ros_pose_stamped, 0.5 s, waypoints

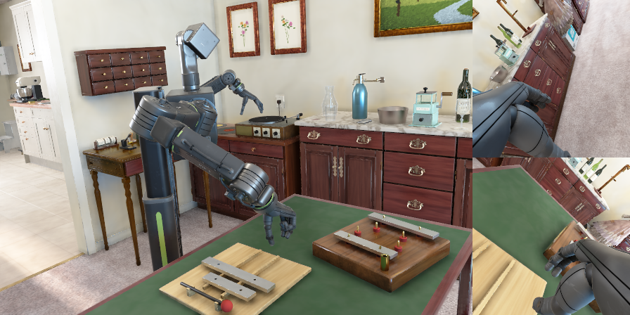R 245 -571 109, 2 -1 -100, 79 62 1, 38, tips 13 14 104, 20 65 105, 5 65 105, -8 34 55, -18 33 50. L 319 453 282, 0 0 -100, -100 0 0, 81, tips 13 10 103, 18 -89 104, 3 -90 105, -11 -90 102, -24 -88 86. Base. Camera 87 -1487 568, 7 96 -25, 99 -9 -7
right_pose: {position: {x: 0.2452, y: -0.5707, z: 0.1092}, orientation: {x: 0.439, y: 0.899, z: -0.002, w: 0.012}}
right_gripper: {position: 0.0378}
right_thumb: {thumb_x: 0.0125, thumb_y: 0.0142, thumb_z: 0.1045}
right_index: {index_x: 0.0201, index_y: 0.0646, index_z: 0.1053}
right_middle: {middle_x: 0.0054, middle_y: 0.0645, middle_z: 0.1048}
right_ring: {ring_x: -0.0083, ring_y: 0.0336, ring_z: 0.0554}
right_little: {little_x: -0.0181, little_y: 0.0330, little_z: 0.0500}
left_pose: {position: {x: 0.3194, y: 0.4529, z: 0.2822}, orientation: {x: 0.707, y: -0.707, z: 0.000, w: 0.001}}
left_gripper: {position: 0.0806}
left_thumb: {thumb_x: 0.0126, thumb_y: 0.0104, thumb_z: 0.1033}
left_index: {index_x: 0.0177, index_y: -0.0891, index_z: 0.1042}
left_middle: {middle_x: 0.0034, middle_y: -0.0895, middle_z: 0.1052}
left_ring: {ring_x: -0.0105, ring_y: -0.0901, ring_z: 0.1021}
left_little: {little_x: -0.0236, little_y: -0.0879, little_z: 0.0857}
base: {forward: 0.0000, left: 0.0000, turn_left: 0.000}

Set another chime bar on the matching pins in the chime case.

right_pose: {position: {x: 0.1304, y: -0.5742, z: 0.0852}, orientation: {x: 0.407, y: 0.913, z: 0.000, w: 0.000}}
right_gripper: {position: 0.0376}
right_thumb: {thumb_x: 0.0124, thumb_y: 0.0145, thumb_z: 0.1044}
right_index: {index_x: 0.0200, index_y: 0.0647, index_z: 0.1053}
right_middle: {middle_x: 0.0054, middle_y: 0.0648, middle_z: 0.1047}
right_ring: {ring_x: -0.0084, ring_y: 0.0336, ring_z: 0.0548}
right_little: {little_x: -0.0179, little_y: 0.0331, little_z: 0.0501}
left_pose: {position: {x: 0.3194, y: 0.4529, z: 0.2822}, orientation: {x: 0.707, y: -0.707, z: 0.000, w: 0.000}}
